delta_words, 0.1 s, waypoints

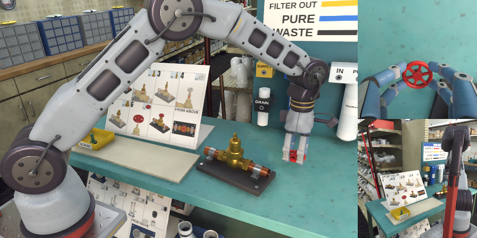R 309 463 671, 0 100 0, -52 0 -86, 36, tips 20 -26 145, 18 27 145, -18 27 146, -18 -27 146. Camera 514, -3 43 90, 100 7 0

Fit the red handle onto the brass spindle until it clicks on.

R left 3 up 3 ccw 1 close 14t499533485i500453474m500453474r500548473
